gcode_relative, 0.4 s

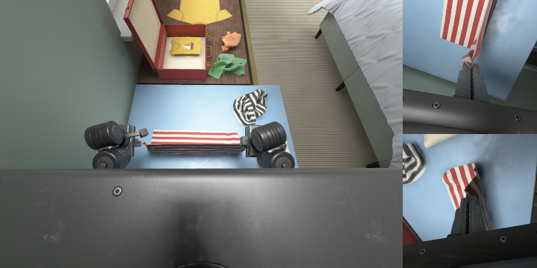R 345 -181 980, 24 5 -97, -97 2 -24, 2. L 349 261 981, 24 -8 -97, -97 -1 -24, 2. Base. Head 0 66. Camera 109 0 1618, 41 0 -91, 0 -100 0

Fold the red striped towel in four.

T1 G91 G1 X31.4 Y-0.7 Z-19.6 A0.1 B6.7 C0.3 S0.0
T2 G91 G1 X33.7 Y0.2 Z-19.4 A-0.1 B6.8 C-0.9 S0.0
